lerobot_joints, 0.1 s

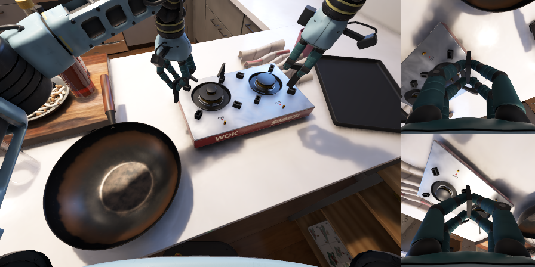R joints 116 52 -101 93 -75 89 75, 527 -238 243, 16 10 -98, -82 56 -8, 1, tips 19 -7 130, 19 10 130, -19 10 130, -19 -7 130. L joints 96 17 -83 71 -88 100 125, 541 64 186, -1 0 -100, 33 95 0, 1, tips 19 9 131, 19 -8 131, -19 -9 131, -19 8 131. Torso joints 750. Base. Head 0 55. Camera 127 -1 524, 57 0 -82, 0 -100 0
{"right_j1.pos": 116.3, "right_j2.pos": 51.7, "right_j3.pos": -100.5, "right_j4.pos": 92.9, "right_j5.pos": -75.3, "right_j6.pos": 88.8, "right_j7.pos": 74.9, "right_grip.pos": 1, "right_thumb_x.pos": 19.0, "right_thumb_y.pos": -7.1, "right_thumb_z.pos": 129.9, "right_index_x.pos": 18.6, "right_index_y.pos": 9.8, "right_index_z.pos": 130.1, "right_middle_x.pos": -18.6, "right_middle_y.pos": 9.5, "right_middle_z.pos": 129.9, "right_ring_x.pos": -18.6, "right_ring_y.pos": -7.4, "right_ring_z.pos": 130.0, "left_j1.pos": 95.6, "left_j2.pos": 17.1, "left_j3.pos": -82.7, "left_j4.pos": 70.5, "left_j5.pos": -87.8, "left_j6.pos": 100.2, "left_j7.pos": 124.9, "left_grip.pos": 1, "left_thumb_x.pos": 18.8, "left_thumb_y.pos": 8.5, "left_thumb_z.pos": 130.7, "left_index_x.pos": 18.6, "left_index_y.pos": -8.4, "left_index_z.pos": 131.4, "left_middle_x.pos": -18.6, "left_middle_y.pos": -8.8, "left_middle_z.pos": 130.6, "left_ring_x.pos": -18.6, "left_ring_y.pos": 8.0, "left_ring_z.pos": 130.8, "t1.pos": 750.4, "forward.pos": 0.0, "left.pos": 0.0, "turn_left.pos": 0.0, "pan.pos": 0.1, "tilt.pos": 55.0}

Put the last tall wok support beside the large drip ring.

{"right_j1.pos": 116.3, "right_j2.pos": 51.7, "right_j3.pos": -100.5, "right_j4.pos": 92.9, "right_j5.pos": -75.2, "right_j6.pos": 88.8, "right_j7.pos": 74.9, "right_grip.pos": 0, "right_thumb_x.pos": 18.9, "right_thumb_y.pos": 19.2, "right_thumb_z.pos": 113.0, "right_index_x.pos": 18.6, "right_index_y.pos": -33.0, "right_index_z.pos": 92.2, "right_middle_x.pos": -18.6, "right_middle_y.pos": -31.8, "right_middle_z.pos": 94.9, "right_ring_x.pos": -18.6, "right_ring_y.pos": 32.5, "right_ring_z.pos": 95.0, "left_j1.pos": 93.2, "left_j2.pos": 9.1, "left_j3.pos": -84.4, "left_j4.pos": 64.2, "left_j5.pos": -89.7, "left_j6.pos": 96.6, "left_j7.pos": 120.0, "left_grip.pos": 0, "left_thumb_x.pos": 18.8, "left_thumb_y.pos": -18.8, "left_thumb_z.pos": 114.6, "left_index_x.pos": 18.6, "left_index_y.pos": 36.2, "left_index_z.pos": 90.5, "left_middle_x.pos": -18.6, "left_middle_y.pos": 34.0, "left_middle_z.pos": 89.7, "left_ring_x.pos": -18.6, "left_ring_y.pos": -33.2, "left_ring_z.pos": 92.8, "t1.pos": 750.4, "forward.pos": 0.0, "left.pos": -0.1, "turn_left.pos": 0.0, "pan.pos": 0.1, "tilt.pos": 55.0}
